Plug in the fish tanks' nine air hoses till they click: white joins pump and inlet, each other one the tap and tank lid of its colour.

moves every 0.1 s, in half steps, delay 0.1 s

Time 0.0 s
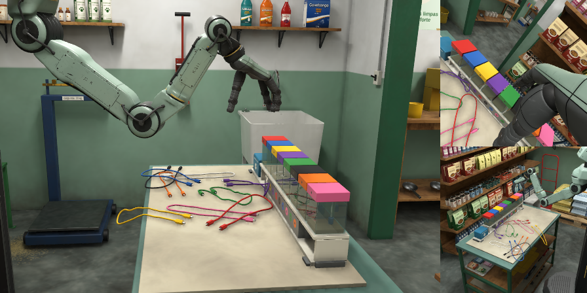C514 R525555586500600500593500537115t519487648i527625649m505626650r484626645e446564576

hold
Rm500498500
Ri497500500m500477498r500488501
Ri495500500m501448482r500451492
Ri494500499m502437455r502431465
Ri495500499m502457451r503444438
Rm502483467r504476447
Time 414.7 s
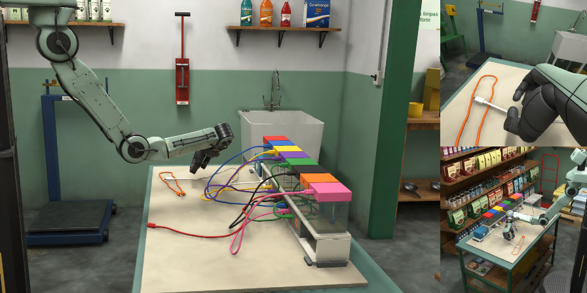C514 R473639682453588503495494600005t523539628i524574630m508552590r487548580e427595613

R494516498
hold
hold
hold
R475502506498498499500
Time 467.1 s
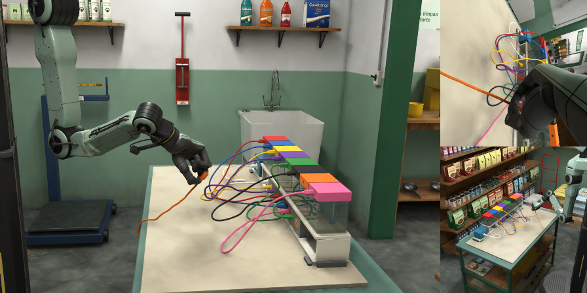C514 R489607563549584477541501591000t524546629i525563632m508554576r487552567e382585587

R529422544493484477500
R531424545493482479500
R529426547495480481500
R529426547497480482500
R530426549497480482500
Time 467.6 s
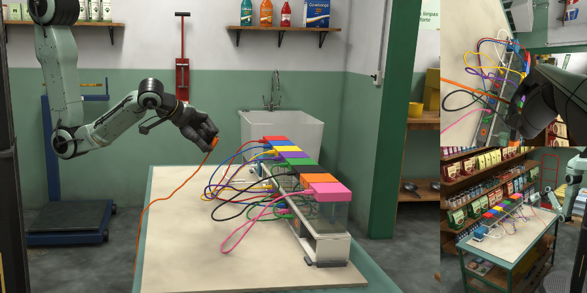C514 R497585575569570481526501597000t524546629i525563632m508554576r487552567e386585586

R528426551497480482500
R526428551498480483500
R524428553501480483500
R526430551501480483500
R524432550500480484500
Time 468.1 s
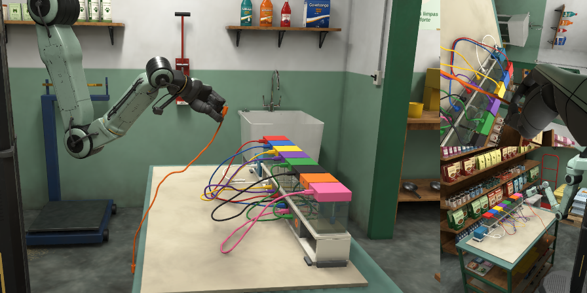C514 R505564590582557493508501600000t524546629i525563632m508554576r487552567e397583583

R521434547500482487500
R518436545502482488500
R516440541502484488500
R516444538502486488500
R515446535503488490500
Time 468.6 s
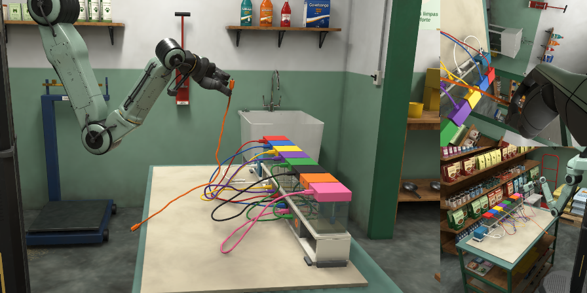C514 R511545604588547508491501600000t524546629i525563632m508554576r487552567e412579582

R513448531502488491500
R513450528502490491500
R512452527501492493500
R511454524501492493500
R509456520502492494500t503526482i506474479m500500499
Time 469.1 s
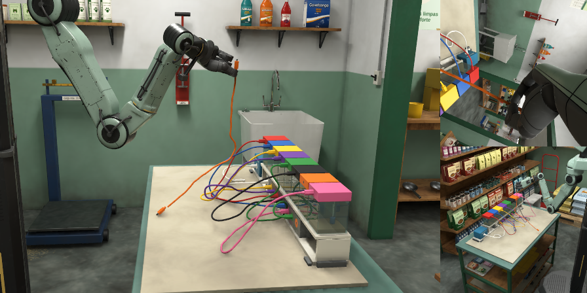C514 R515530613590539517481501598000t524546629i525563632m508554576r487552567e423574582

R509458520502492494500t502523485i505477483m500501498r500501498
R508460519502494494500t501519488i504481486m500501497
R506464518502494494500t500515491i503484489
R507466516501494496500i503485490m500499500
R507466516501496496500t500515491m500499502r500500501
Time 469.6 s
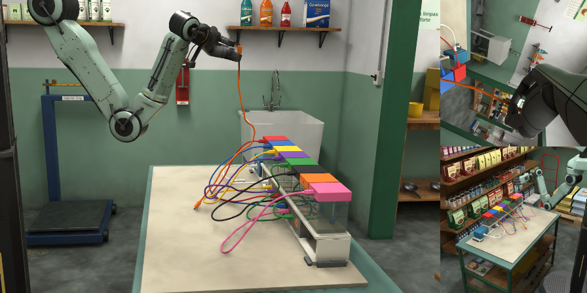C514 R518519619591534524475500597000t524546630i525563632m508555573r487552566e432569582

R507468513501496496500
R506470512502496497500
R504480508
R502492504r500499501
Rm500500501
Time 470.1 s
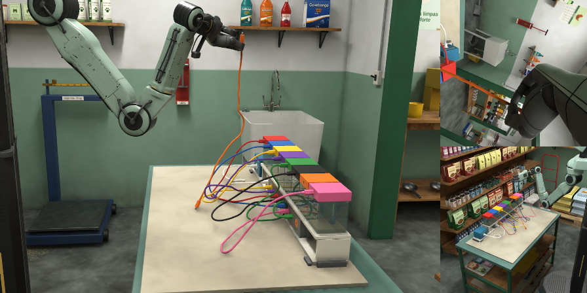C514 R520511623591531527471500596000t524546630i525563632m508554575r487552566e439565583

hold
hold
hold
hold
hold
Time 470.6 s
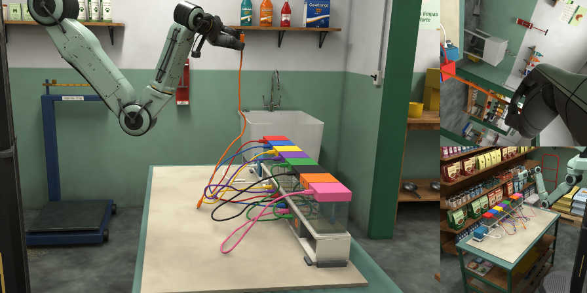C514 R520511623591531527471500596000t524546630i525563632m508554576r487552567e439565583

hold
hold
hold
hold
R489500501498496499500
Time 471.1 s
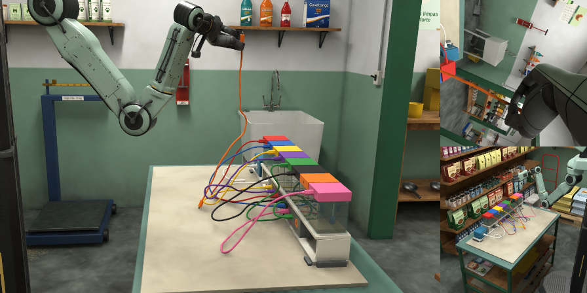C514 R520511623591531527471500596000t524546630i525563632m508554576r487552567e439565583

R477500500498490499500
R472498500500488500500
R469498501500486500500
R466498501500484500500
R460500502502482501500t501516490i504483488
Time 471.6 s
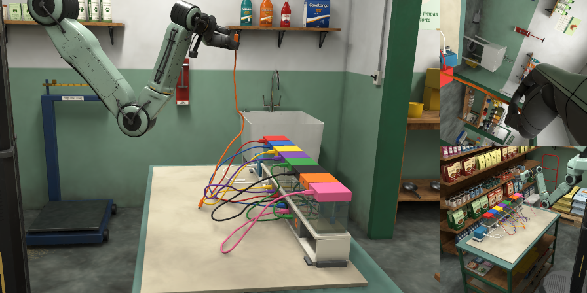C514 R514511623589530535463501593000t524546630i525563632m508554576r487552567e438565581

R453500504502480501500
R448498504500476500500t501519488i504481486
R439496505500472500500t502522486i505479484
R435496507500470500500t502524484i505477482
R433498513501468498500t503526482i506474479
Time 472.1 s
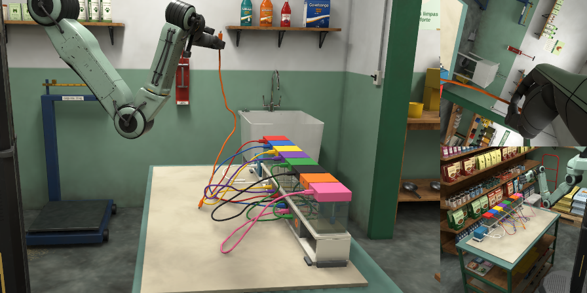C514 R499510625579530553445500583000t524546630i525563632m508554576r487551567e436566577

R432496517504466495500t503529479i507472476
R434494522507464495500
R435494527507464495500
R438494532508464493500
R442494538511464493500
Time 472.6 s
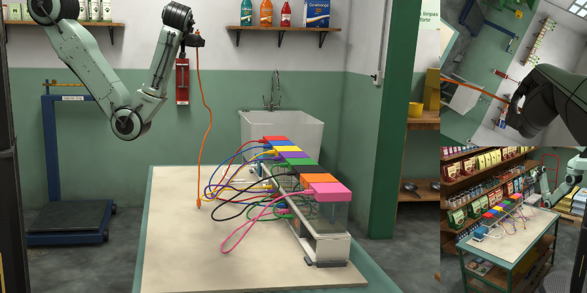C514 R480509631560524576422500562000t524546629i525563632m508554576r487551567e434567577

R447494544512466494500
R448494548511468496500
R453494552508474496500t503527481i507474478
R461496556507480498500t502524484i505477482m500501498r500501499
R466496555504484498500t502520487i505480485m500501497r500501498
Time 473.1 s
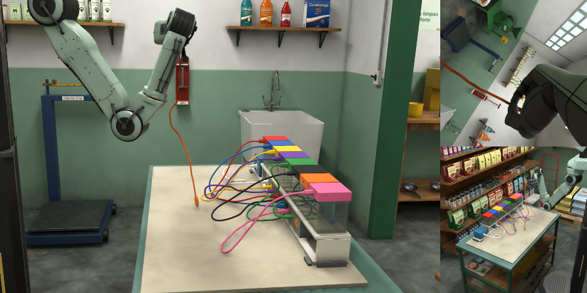C514 R464506644536514592407500536000t524546629i525563632m508554576r487552567e432569584

R471496549503488500500t501516490i504484488
R477498545503490500500m500499500
R482498542t500515492i503485490m500499502r500500501
R486498537500496500500
R488500534500496500500t501516490i504483488
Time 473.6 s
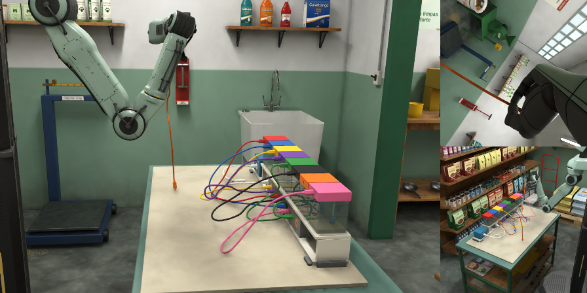C514 R456506658526511596403500526000t524546630i525563632m508554574r487552566e431570593

R491500531t500515491i503485489
R492500529500498500500
R494500526
R497502523r500499501
R499502520
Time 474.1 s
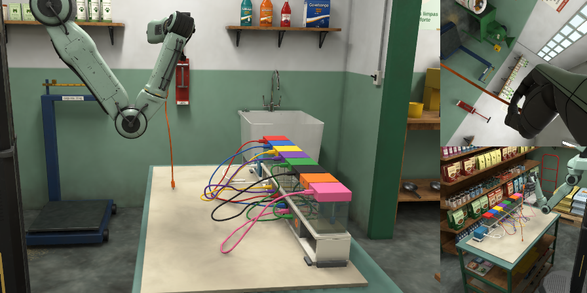C514 R453506667524511597403500524000t524546630i525563632m508554575r487552567e430570598

R500500516
R500500510
hold
hold
hold
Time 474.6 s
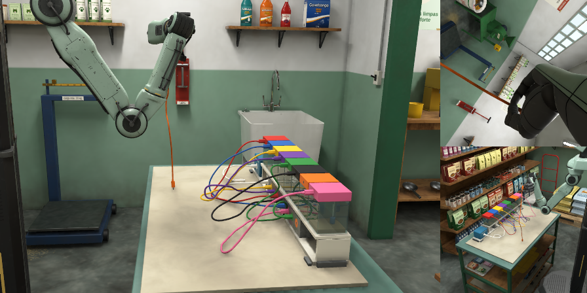C514 R453506670524511597403500524000t524546630i525563632m508554575r487552567e430570600

hold
hold
hold
R507502491
R513502480502502501500
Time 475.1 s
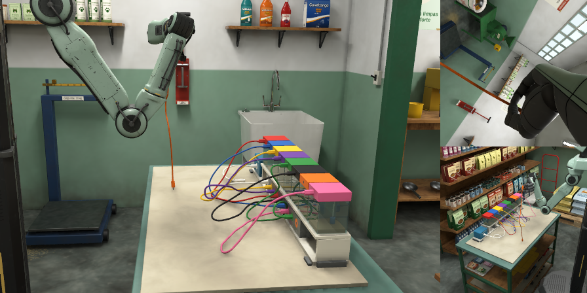C514 R453506670524511597403500524000t524546630i525563632m508554575r487552567e430570600

R516502474502504501500
R517504470500504500500
R518506465498504499500
R518506461500506500500
R520508452500508500500
